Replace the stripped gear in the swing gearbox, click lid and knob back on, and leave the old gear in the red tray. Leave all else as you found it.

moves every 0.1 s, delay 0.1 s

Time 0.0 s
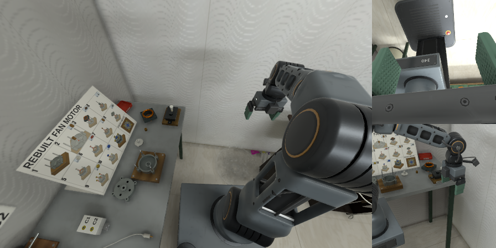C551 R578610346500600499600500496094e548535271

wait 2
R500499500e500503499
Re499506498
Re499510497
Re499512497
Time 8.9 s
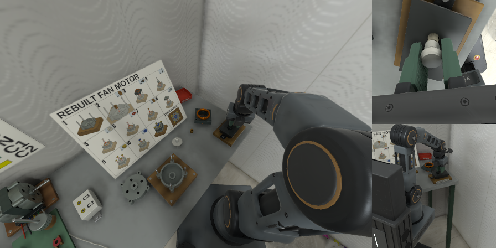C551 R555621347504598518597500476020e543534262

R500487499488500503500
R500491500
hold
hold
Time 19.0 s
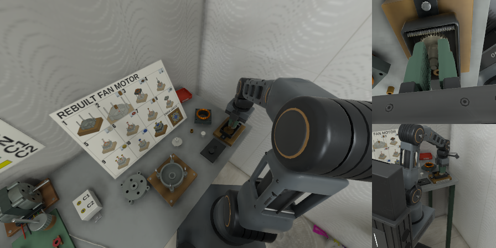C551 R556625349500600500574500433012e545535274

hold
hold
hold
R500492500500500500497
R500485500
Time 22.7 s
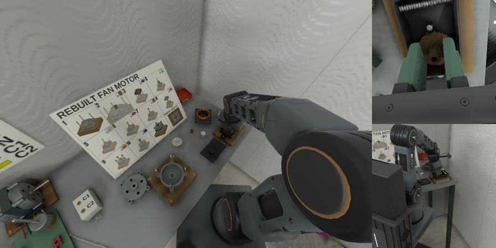C551 R551627343517597519574500433024e543534261

hold
R500500500500500500495
hold
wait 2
R500500500500500500495
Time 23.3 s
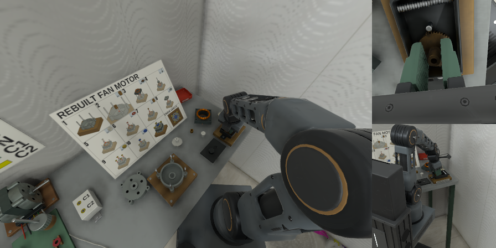C551 R551627343517597519574500433019e543534262

hold
R500500500500500500496
hold
R500500500500500500496
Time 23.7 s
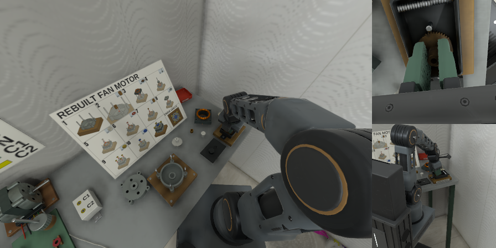C551 R551627343517597519574500433013e543534262

hold
R500500500500500500505
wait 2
R500493500
R500486500
R500483500
R500485500
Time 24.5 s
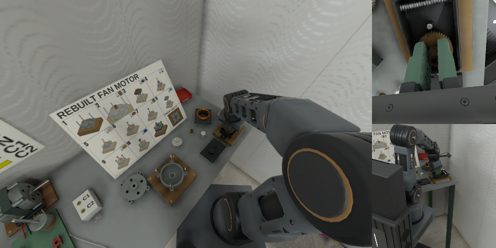C551 R551624343517597519574500433012e543534260

R501491500
R501497500
hold
hold
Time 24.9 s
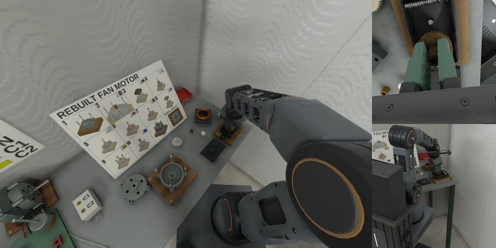C551 R551620343517597519574500433012e543534258

R498495508500492500500
R495490517500484500500
R489490527500481500500
R481492534500481500500
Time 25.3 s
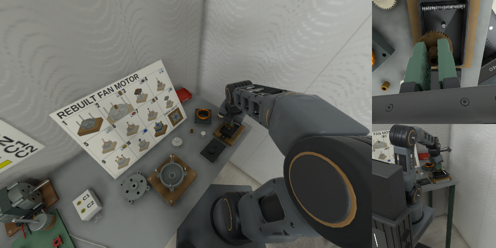C551 R550618348514597521584500445012e543534259

R473494540500481500500
R468495544501481500500
R466497546501483500500
R465499546501484500500
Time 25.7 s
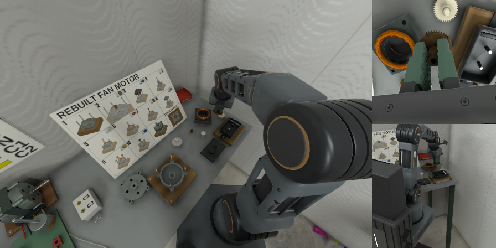C551 R538615366508597524596500471012e542535273

R464501545501484501500
R463503544500484501500
R463505543500484500500
R462507543501484500500
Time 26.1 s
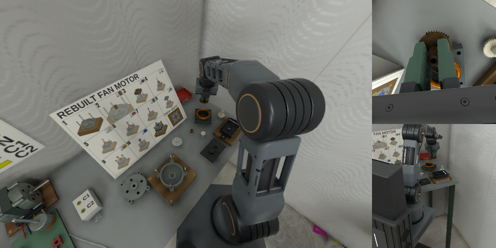C551 R522616386501597525600500494012e538541291

R461509542501484501500
R461511540501483501500
R463515536501481500500
R467518530501481500500
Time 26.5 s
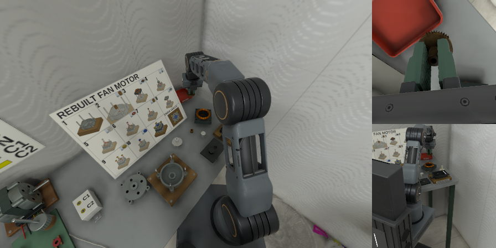C551 R506620403495597525598500519012e531552308

R473522520500481500500
R480523511500482500500
R489519504500488501500
R496514501500495501511
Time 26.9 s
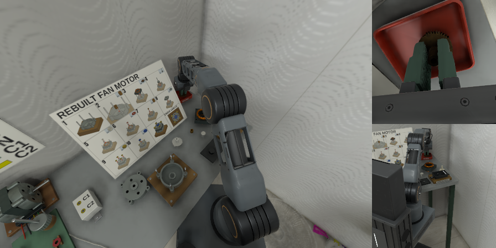C551 R496630411489597522589500545012e525564319

R500508500
hold
hold
hold
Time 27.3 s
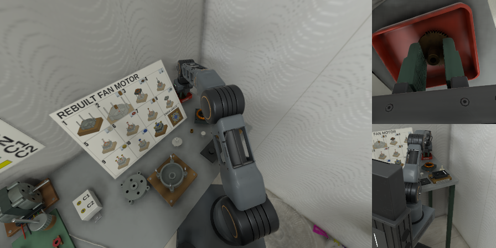C551 R495633411488597522588501547023e525565320

hold
R502487499500501500500
R506475497500503500506
R519470490498509500500
R530473480496514500500
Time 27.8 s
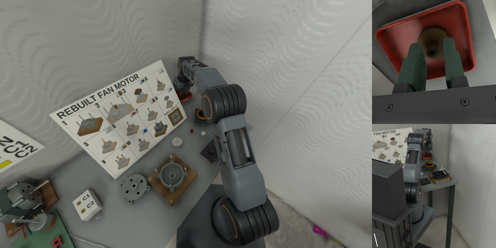C551 R496627410488597523589501545023e526563319

R531477468495517500500
R525481458495517500500
R517486453496516500500
R512489449496515500500
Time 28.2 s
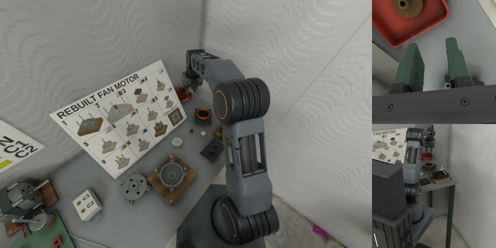C551 R508617398492598519597503523029e532551307

R507493446496515500500
R503496446495514500500
R499499446495513500500
R495500445496513500500
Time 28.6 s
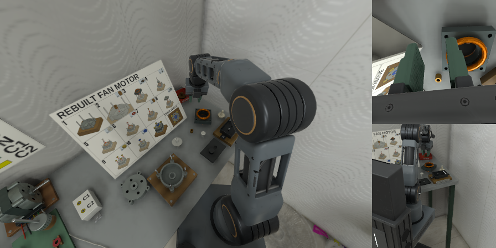C551 R512614375496599515600504501029e535540289

R492503446496514500500
R488506447495514500500
R484509449495515500500
R479511451495515500500
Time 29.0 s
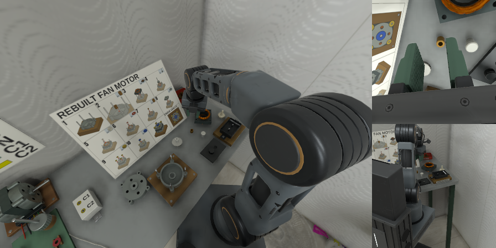C551 R508615352499600510598503481029e538535273

R474515457495516501500
R469519464495517501500
R467521476495516501500
R470520487496513500500
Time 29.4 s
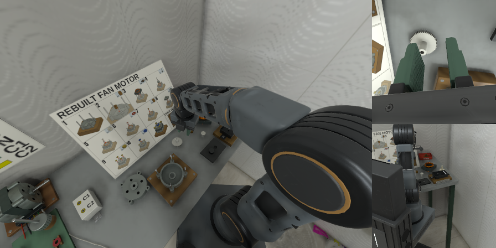C551 R498621334500600504591502458029e539534267

R481513495498508500500
hold
hold
hold
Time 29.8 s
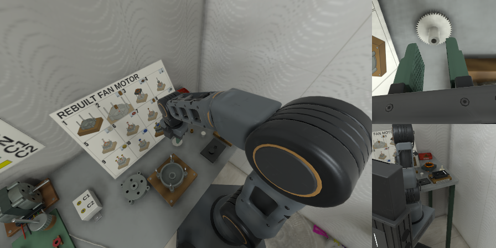C551 R490626330501600501584500446029e535535271

R502507503
R503514505499499501500
R502517504
R501515501500500500500
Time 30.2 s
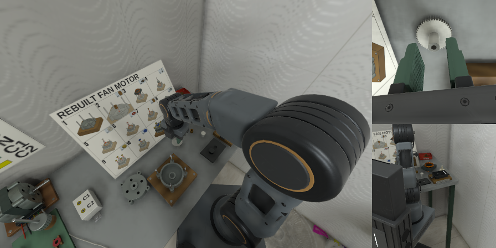C551 R491629331500600500585500447029e534536272

R501509500
hold
hold
R500500500500500500495
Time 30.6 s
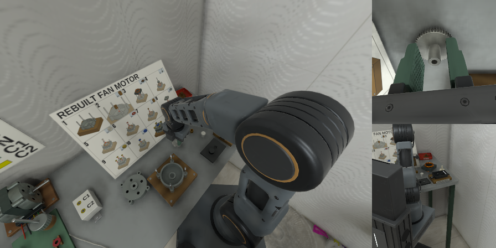C551 R491633332500600500585500447029e533536274

hold
hold
hold
R500500500500500500495
hold
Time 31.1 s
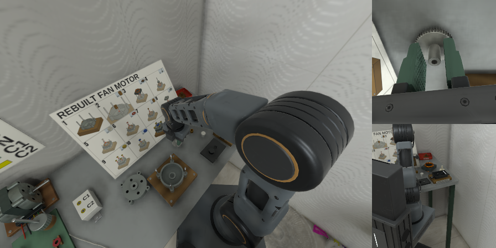C551 R491633332500600500585500447024e533536274

R500500500500500500495
hold
R500500500500500500495
hold
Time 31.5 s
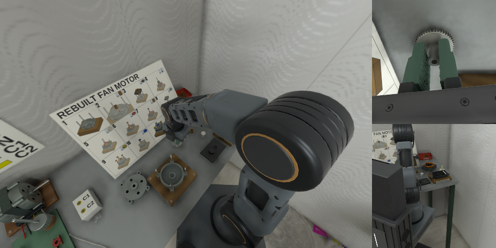C551 R491633332500600500585500447014e533536274

hold
hold
R503486500500501500496
R509473501500502500500
R523467504500503500500
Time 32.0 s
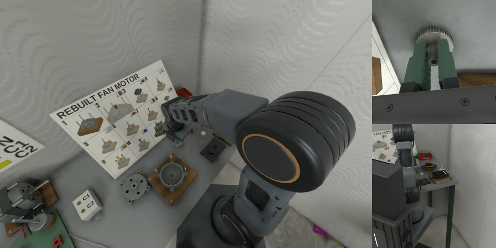C551 R491631331500600500584500446012e534536273

R536470508500503500500
R544476509500503500500
R549483510500504499500
R551489510500504499500
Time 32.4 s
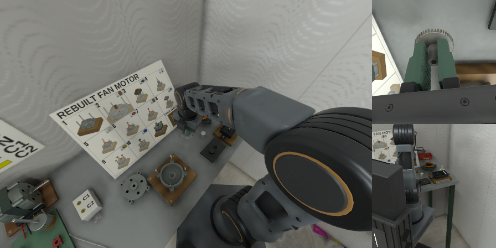C551 R505619334499600500582501443012e541534265

R552493510500503499500
R553497511500503499500
R553500511500503499500
R553503511500503499500
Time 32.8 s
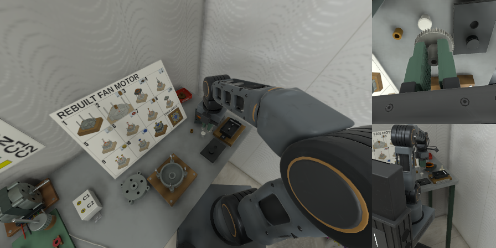C551 R527615339499600500579501438012e543534261

R551507510500503499500
R540513508500504499500
R527516506500504499500
R514512503
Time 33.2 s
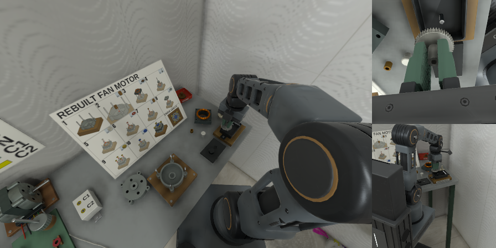C551 R547618343499600500575501434012e543534264

hold
hold
hold
R500504500
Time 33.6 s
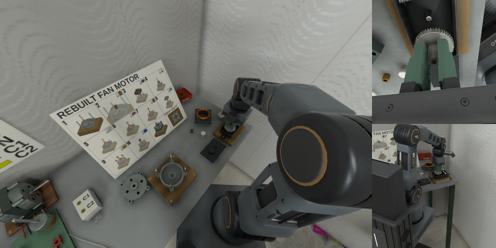C551 R551621343500600500574500433012e544534267

R500507500
R500509500
R500510500
R500511500
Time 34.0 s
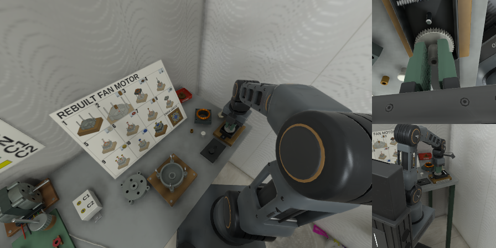C551 R551623343500600500574500433012e544534268

R500511500
R500507500
hold
hold
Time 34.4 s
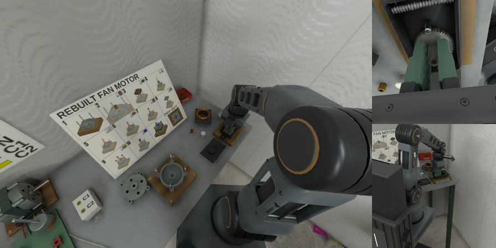C551 R551627343500600500574500433012e544535270

R500501500500500500511
hold
hold
hold
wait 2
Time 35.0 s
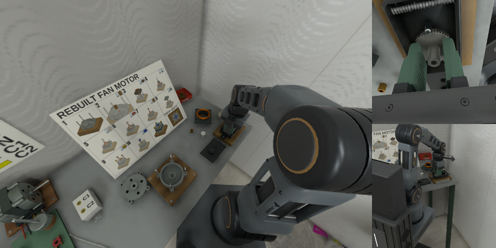C551 R551627343500600500574500433023e544535270

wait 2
R500488501
R499477505500500500504
R497480521
R495490539
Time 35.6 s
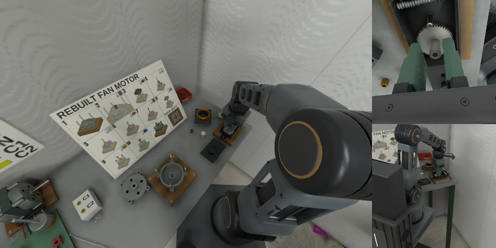C551 R551623344500600500574500433023e544535268

R494498549500500500500
R494502547
R496506539
R497508529
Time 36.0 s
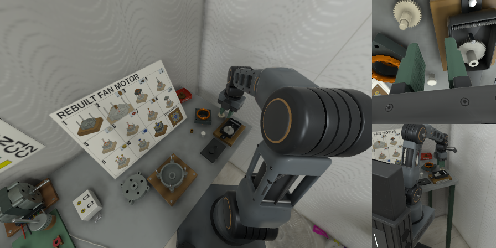C551 R549620362500600499574500433027e544538284

R498506516
hold
hold
R500500500
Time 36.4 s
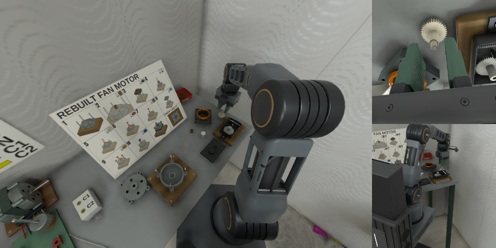C551 R548623370500600500574500433027e544541292

R500501500
R500507501
R500514501
R500518500
R500517500
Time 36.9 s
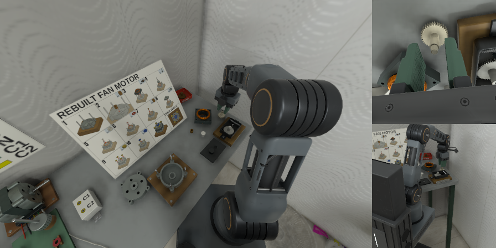C551 R548626370500600500574500433027e544541293

R500510500
R500504500
hold
R500500500500500500495
